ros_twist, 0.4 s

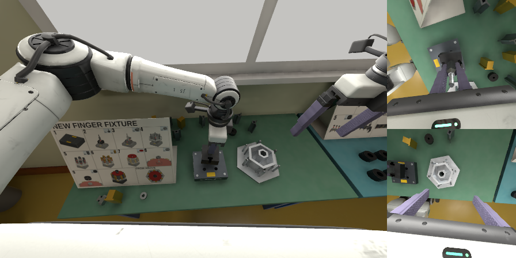R 380 -365 297, 0 0 -100, 1 -100 0, 128. L 404 -66 152, 1 1 -100, 100 -8 1, 24. Base. Head 1 52. Camera 146 1 600, 62 1 -79, 2 -100 0

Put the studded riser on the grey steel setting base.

right_twist: {linear: {x: 0.000, y: 0.000, z: 0.000}, angular: {x: 0.00, y: 0.00, z: 0.00}}
right_gripper: {position: 0.128}
left_twist: {linear: {x: -0.035, y: -0.005, z: -0.015}, angular: {x: -0.01, y: 0.01, z: 0.33}}
left_gripper: {position: 0.000}
cmd_vel: {linear: {x: 0.000, y: 0.000}, angular: {z: 0.000}}
head: {pan: 0.00, tilt: 0.00}
